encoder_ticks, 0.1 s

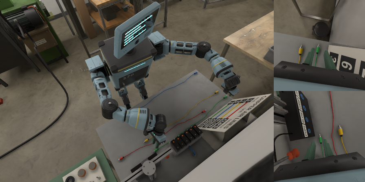R joints 115 10 -106 68 -103 85 -34, 626 -118 83, 24 -32 -92, -97 -9 -23, 26. L joints 112 56 -103 63 76 -83 102, 558 582 76, -2 34 -94, 100 5 -1, 32. Torso joints 451. Base. Camera 881 -269 1119, -55 19 -81, 45 89 -10
3351,2166,841,2817,871,3017,1661,26,3324,2687,877,2762,2913,1098,3204,32,451,0,0,2048

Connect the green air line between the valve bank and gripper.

3342,2160,838,2802,868,3011,1661,26,3315,2687,878,2762,2912,1107,3208,32,451,0,0,2048
